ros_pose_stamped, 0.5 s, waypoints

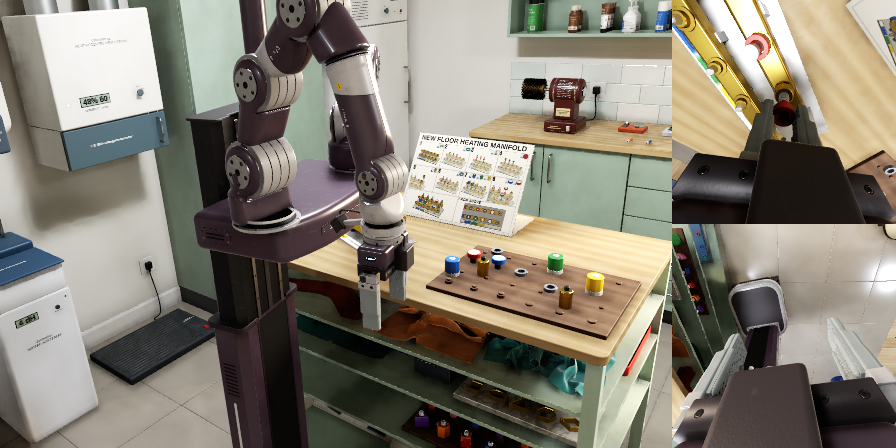R 329 -249 269, 0 0 -100, 0 -100 0, 94. L -122 651 172, -1 1 -100, 93 36 0, 24. Base. Camera 693 -1024 759, -46 81 -37, 88 48 -6
right_pose: {position: {x: 0.3291, y: -0.2486, z: 0.2688}, orientation: {x: -1.000, y: 0.000, z: 0.001, w: 0.000}}
right_gripper: {position: 0.0940}
left_pose: {position: {x: -0.1221, y: 0.6514, z: 0.1724}, orientation: {x: -0.565, y: -0.825, z: -0.002, w: 0.005}}
left_gripper: {position: 0.0243}
base: {forward: 0.0000, left: 0.0000, turn_left: 0.000}

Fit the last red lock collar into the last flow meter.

right_pose: {position: {x: 0.3288, y: -0.2473, z: 0.2691}, orientation: {x: -1.000, y: 0.000, z: 0.001, w: 0.000}}
left_pose: {position: {x: -0.1219, y: 0.6529, z: 0.1699}, orientation: {x: -0.565, y: -0.825, z: -0.002, w: 0.005}}
left_gripper: {position: 0.0004}
base: {forward: -0.0001, left: 0.0000, turn_left: 0.000}
